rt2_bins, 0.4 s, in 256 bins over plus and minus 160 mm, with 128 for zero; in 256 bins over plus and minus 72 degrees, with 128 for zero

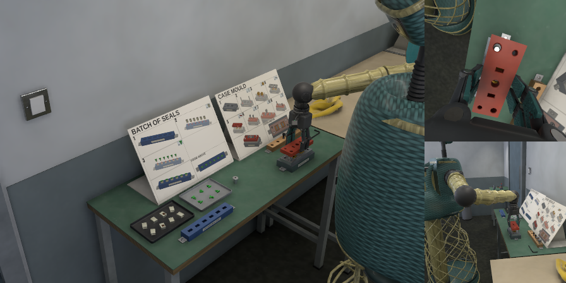R 397 -566 92, 0 0 -100, 91 -41 0, 58. Base. Camera 172 1103 1058, 29 -81 -50, -94 -34 0

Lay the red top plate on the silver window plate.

0 127 129 119 127 128 129 146 128 128 128
